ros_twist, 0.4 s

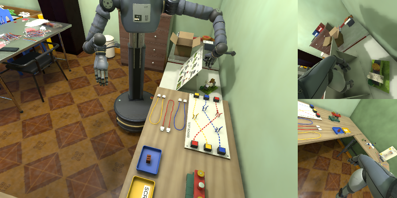R 496 -269 261, 0 0 -100, 100 0 0, 96, tips 15 -12 123, 21 106 124, 4 106 125, -13 107 122, -28 104 102. L 349 500 222, -3 -8 -100, 97 -23 -1, 30, tips 15 -24 124, 24 -70 126, 6 -69 125, -10 -40 66, -22 -39 60. Base. Camera 1345 -195 845, -72 18 -67, 18 98 7

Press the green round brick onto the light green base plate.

right_twist: {linear: {x: 0.000, y: 0.000, z: 0.000}, angular: {x: 0.00, y: 0.00, z: 0.00}}
right_gripper: {position: 0.096}
right_thumb: {thumb_x: 0.000, thumb_y: 0.000, thumb_z: 0.000}
right_index: {index_x: 0.000, index_y: 0.000, index_z: 0.000}
right_middle: {middle_x: 0.000, middle_y: 0.000, middle_z: 0.000}
right_ring: {ring_x: 0.000, ring_y: 0.000, ring_z: 0.000}
right_little: {little_x: 0.000, little_y: 0.000, little_z: 0.000}
left_twist: {linear: {x: -0.002, y: 0.001, z: 0.012}, angular: {x: 0.06, y: -0.06, z: 0.03}}
left_gripper: {position: 0.030}
left_thumb: {thumb_x: 0.000, thumb_y: 0.000, thumb_z: 0.000}
left_index: {index_x: 0.000, index_y: 0.000, index_z: 0.000}
left_middle: {middle_x: 0.000, middle_y: 0.000, middle_z: 0.000}
left_ring: {ring_x: 0.000, ring_y: 0.000, ring_z: 0.000}
left_little: {little_x: 0.000, little_y: 0.000, little_z: 0.000}
cmd_vel: {linear: {x: 0.000, y: 0.000}, angular: {z: 0.000}}
